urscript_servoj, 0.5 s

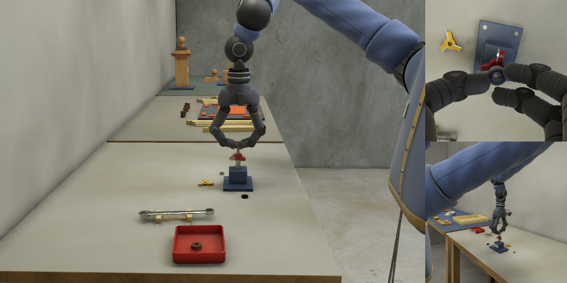R joints 128 27 -114 127 -66 23 -6, 579 -66 112, 0 -1 -100, -97 -24 0, 8, tips 0 -18 159, 15 17 161, -15 6 159. Torso joints 563. Base. Camera 447 1229 440, 15 -96 -23, -99 -15 -1
servoj([2.2336, 0.4776, -1.9958, 2.2198, -1.1506, 0.4037, -0.1098])
rq_move(242)
set_thumb([0.000, -0.018, 0.159])
set_index([0.015, 0.017, 0.161])
set_middle([-0.015, 0.006, 0.159])
set_torso([0.563])
set_base([0.000, 0.000, 0.0000])

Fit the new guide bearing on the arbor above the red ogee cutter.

servoj([2.2085, 0.4751, -2.0032, 2.2252, -1.1451, 0.3722, -0.1046])
rq_move(255)
set_thumb([0.000, -0.015, 0.157])
set_index([0.015, 0.011, 0.159])
set_base([0.000, 0.000, 0.0001])
